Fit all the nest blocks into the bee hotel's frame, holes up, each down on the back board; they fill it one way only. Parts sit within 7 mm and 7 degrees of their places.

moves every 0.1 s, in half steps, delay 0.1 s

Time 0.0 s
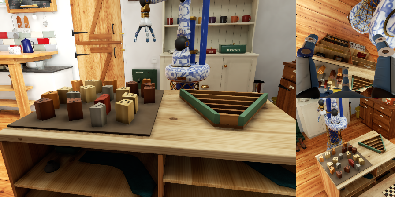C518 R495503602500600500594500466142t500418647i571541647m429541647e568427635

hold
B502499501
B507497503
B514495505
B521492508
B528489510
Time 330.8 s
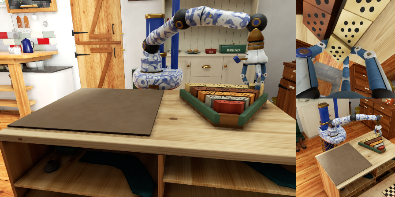C518 R613551448505599489527509596046t500443646i515511647m485511647e544478502

R499506497t500505500i500492496m502492497
R499508497t500508501i500491497m502490497
Rt500511501i500490498m502489497
R498502499
hold
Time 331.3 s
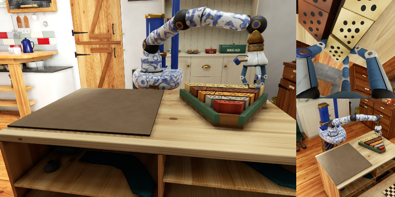C518 R613552448505599489527509596045t500443647i515509646m485509647e544479502

hold
Rt500504499i506504500m495503500
Rt500507499i508504498m492505499
Rt500509498
Rt500509499i508503498m492502498
Rt500508499i509502498m490501498
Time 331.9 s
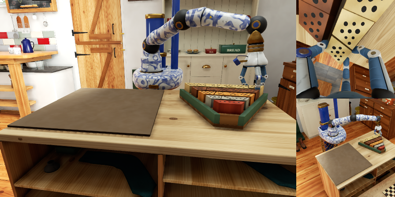C518 R613552448505599489527509596053t500447646i521514644m479515646e544479502

Rt500506501i512502500m488501499
Rt500503502i514504501m484502501
hold
Rt500496500i503505502m497504503
Rt500495499m502504502
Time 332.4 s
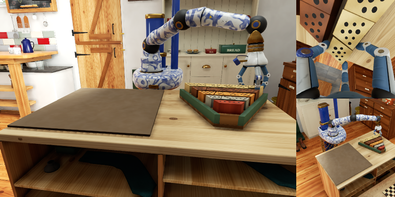C518 R613552448505599489527509596075t500447647i537519645m462518646e544479502

Rt500493498m504503501
R500500500t500497498m503500500
Rt500500499
Rt500503500
R498498499t500505502
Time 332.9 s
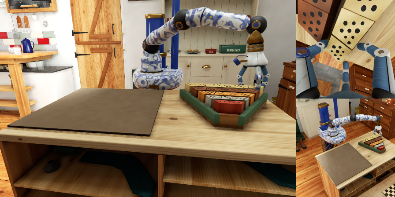C518 R613552448505599489527509596076t500443645i536521646m466521647e544479502

R498488499t500506503
R499474502t500506503
R498452504
R494432508t500502500
R483416520t500498498m499500499
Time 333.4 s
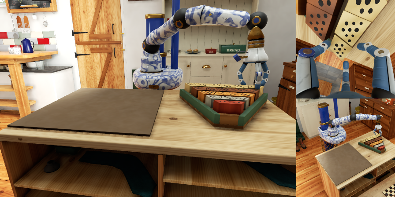C518 R613545448506599489527509596071t500450649i536521646m466520647e543475503

R471408530t500496498
R460414542i500499501
R457426548m499500500
R463446542t500499500
R474466529t500499500
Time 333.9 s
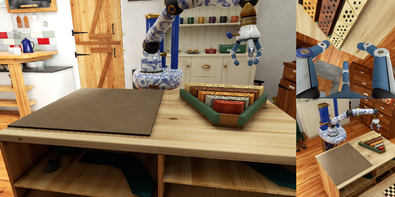C518 R604523458506599488527510596074t500447647i536521647m465520646e531456510

R486484515
R495494506
hold
hold
hold
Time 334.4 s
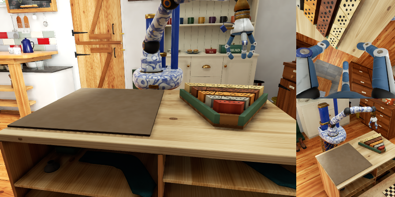C518 R601520461506599489527509596074t500446647i536520647m465520647e529454512

hold
hold
hold
hold
hold
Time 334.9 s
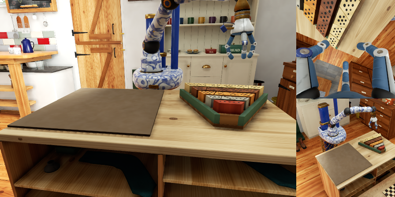C518 R601520461506599489527509596074t500446647i536520647m465520647e530454512

done
